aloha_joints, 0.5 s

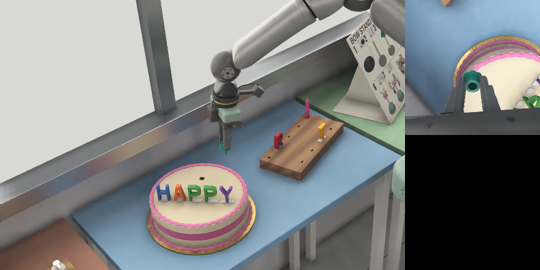R joints -30 45 25 81 -20 53 -12, 472 454 936, 3 9 -100, -95 32 0, 21. Torso joints 522. Camera -624 1233 1882, 69 -45 -56, -60 -80 -10
[-0.518, 0.791, 0.445, 1.408, -0.341, 0.929, -0.217, 0.19, 0.522]

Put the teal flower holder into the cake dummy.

[-0.668, 0.979, 0.422, 1.093, -0.367, 1.039, -0.192, 0.16, 0.522]
